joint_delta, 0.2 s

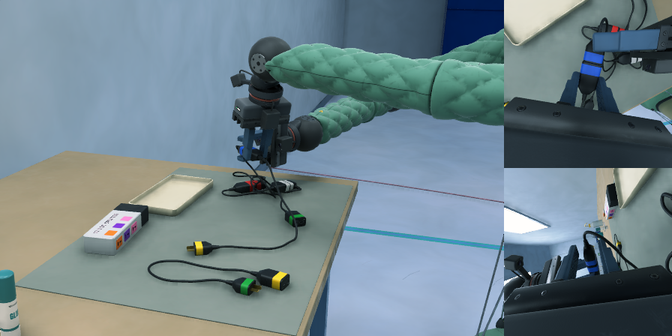R joints 65 -12 -86 64 -37 -12 10, 796 580 120, 44 90 0, 0 -1 -100, 34. L joints 58 76 -56 96 -91 80 -25, 755 622 127, 19 -17 -97, -66 -75 0, 29. Torso joints 681. Camera 370 1745 458, 31 -90 -29, -94 -34 2

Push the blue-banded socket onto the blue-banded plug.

R504508493513502492505500 L500500500500500500500471
